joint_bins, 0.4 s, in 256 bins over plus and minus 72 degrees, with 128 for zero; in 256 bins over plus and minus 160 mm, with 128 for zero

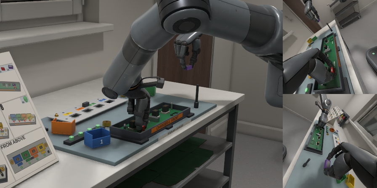R joints 19 51 2 125 85 -93 -20, 489 -226 156, 0 1 -100, 43 90 1, 13, tips 17 26 124, 25 66 125, 6 45 63, -14 43 56. L joints 97 85 -125 113 -35 29 105, 458 166 45, -2 -2 -100, -28 96 -1, 5, tips 17 -30 123, 25 -59 125, 6 -45 64, -14 -43 56. Torso joints 514. Base. Camera -139 1297 476, 45 -85 -26, -88 -48 4

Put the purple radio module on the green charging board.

128 128 128 128 128 128 128 0 128 128 128 128 128 128 128 128 128 128 128 128 130 129 128 129 127 129 129 0 128 128 128 128 128 128 128 128 128 128 128 128 128 128 128 128
